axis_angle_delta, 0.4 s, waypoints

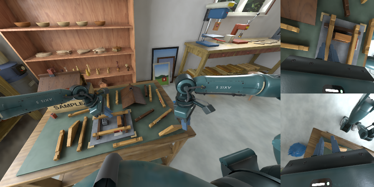R 288 -285 111, -27 -19 -94, -56 83 0, 23. L 484 62 58, 0 -46 -89, -100 1 0, 14. Base. Camera 112 -21 499, 74 -19 -64, -25 -97 0

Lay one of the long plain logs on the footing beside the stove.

right position: 0.0 0.0 0.0
left position: 0.0 0.0 -1.3; gripper: 0.9
base: 0.0 0.0 0.0
